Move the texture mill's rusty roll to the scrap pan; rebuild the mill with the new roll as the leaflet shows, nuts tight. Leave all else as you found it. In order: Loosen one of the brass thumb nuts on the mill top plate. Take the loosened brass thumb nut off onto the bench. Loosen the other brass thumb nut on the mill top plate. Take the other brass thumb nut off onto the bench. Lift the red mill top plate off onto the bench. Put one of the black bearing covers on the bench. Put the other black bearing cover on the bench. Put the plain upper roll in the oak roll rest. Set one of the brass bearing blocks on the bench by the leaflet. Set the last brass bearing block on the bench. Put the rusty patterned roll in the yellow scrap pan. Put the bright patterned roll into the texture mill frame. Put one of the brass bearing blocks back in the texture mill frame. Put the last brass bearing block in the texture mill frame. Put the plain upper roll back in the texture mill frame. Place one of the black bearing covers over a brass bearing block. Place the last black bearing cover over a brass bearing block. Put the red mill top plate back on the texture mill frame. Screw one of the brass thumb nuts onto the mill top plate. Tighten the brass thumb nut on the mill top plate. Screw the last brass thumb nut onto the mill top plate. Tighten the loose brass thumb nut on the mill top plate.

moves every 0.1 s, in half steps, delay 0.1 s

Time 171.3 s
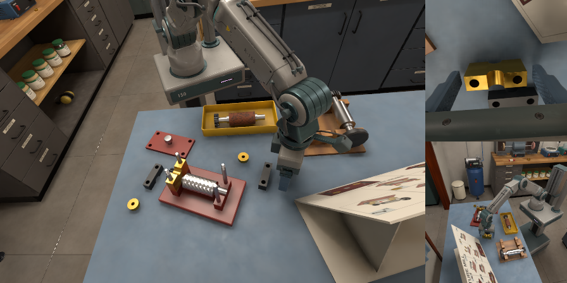C550 R533632327500600500463500407090e488545397

hold
hold
R499498501500500500474
hold
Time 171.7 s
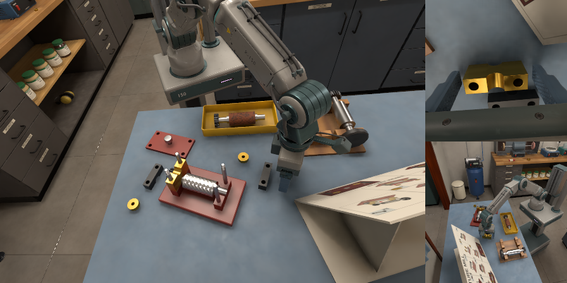C550 R533632327500600500463500407073e488545397

hold
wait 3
R494472497500500500490
R486442495
R463418486
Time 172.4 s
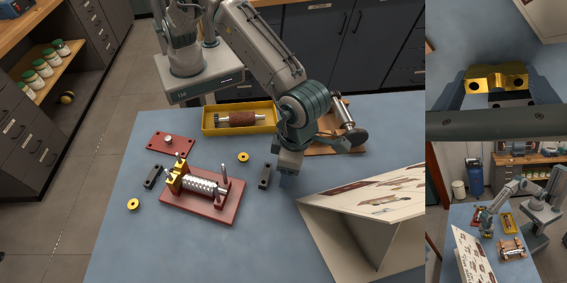C550 R532629327500600500463500407072e487543398

R440414481
R422420474
R415424473
R411428471
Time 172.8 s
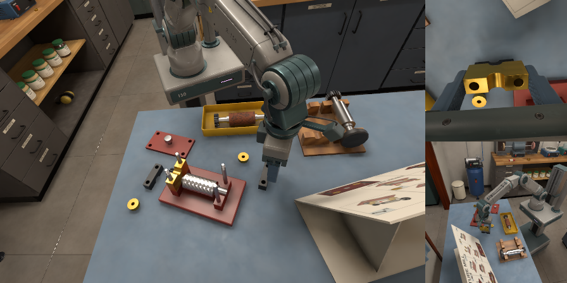C550 R520613322500600500463500407072e479538400

R409430470
R409434470
R412444470
R426470475
